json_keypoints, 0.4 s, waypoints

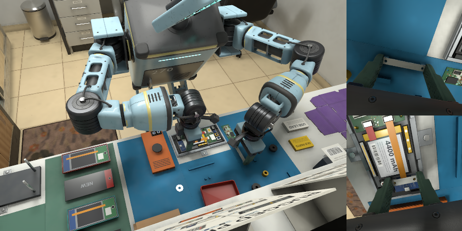R 440 -51 31, -1 0 -100, 100 3 -1, 41. L 530 134 15, 0 -1 -100, -100 -2 0, 70. Base. Camera 882 -269 770, -60 22 -77, 30 95 4
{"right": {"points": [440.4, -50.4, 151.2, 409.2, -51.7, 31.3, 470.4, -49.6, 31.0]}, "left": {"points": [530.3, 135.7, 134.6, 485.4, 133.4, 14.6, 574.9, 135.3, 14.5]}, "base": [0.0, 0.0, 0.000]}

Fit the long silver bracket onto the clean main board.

{"right": {"points": [440.7, -50.5, 151.2, 414.0, -51.6, 31.4, 465.5, -49.8, 31.0]}, "left": {"points": [530.6, 135.4, 138.7, 490.7, 133.2, 18.8, 570.1, 134.9, 18.7]}, "base": [0.0, -0.1, 0.000]}
